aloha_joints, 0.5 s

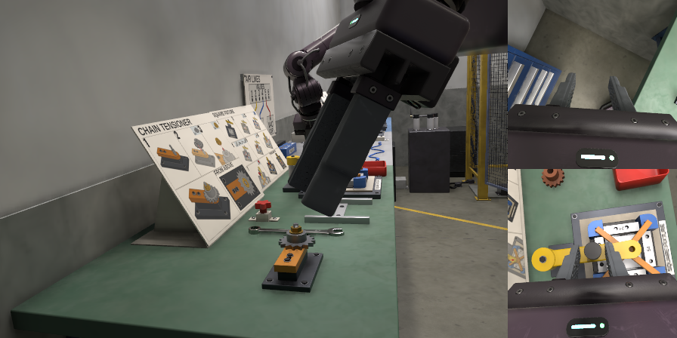R joints 88 103 -119 104 -76 -38 30, 196 -628 132, -23 -51 -83, -91 41 0, 36. L joints -5 126 -23 136 -23 -13 -48, 412 349 253, 50 0 -87, 0 -100 0, 48. Torso joints 880. Base. Camera 468 626 319, -5 -98 -18, -99 7 -8
[-0.083, 2.202, -0.402, 2.382, -0.410, -0.232, -0.840, 0.44, 1.528, 1.804, -2.073, 1.819, -1.322, -0.660, 0.519, 0.33, 0.880, 0.000, 0.000, 0.000]

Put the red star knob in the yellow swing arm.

[-0.080, 2.205, -0.405, 2.385, -0.408, -0.232, -0.839, 0.44, 1.435, 1.834, -1.916, 1.864, -1.394, -0.634, 0.534, 0.33, 0.880, 0.000, 0.000, 0.000]
